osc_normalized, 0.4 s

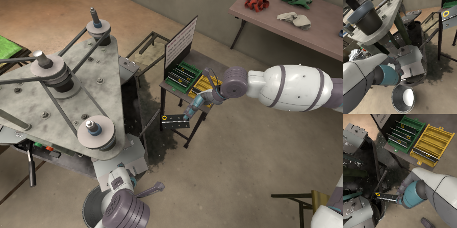R 579 -494 845, 25 76 -60, 22 -65 -73, 0, tips 21 50 153, 29 66 155, 5 67 153. L 630 -135 782, -13 4 -99, -95 29 13, 0, tips 45 -96 117, 40 -136 149, 7 -50 80. Base. Camera 512 -158 1461, 18 -44 -88, -85 -52 8

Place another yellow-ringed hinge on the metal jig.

[0.177, 0.359, -0.144, 0.362, 0.171, 0.188, 1.00, 0.000, 0.000, 0.000, 0.000, 0.000, 0.000, 0.000, 0.000, 0.000, 0.000, 0.000, 0.000, 0.000, 0.000, 0.000, 1.00, 0.000, 0.000, 0.000, 0.000, 0.000, 0.000, 0.000, 0.000, 0.000, 0.000, 0.000, 0.000]
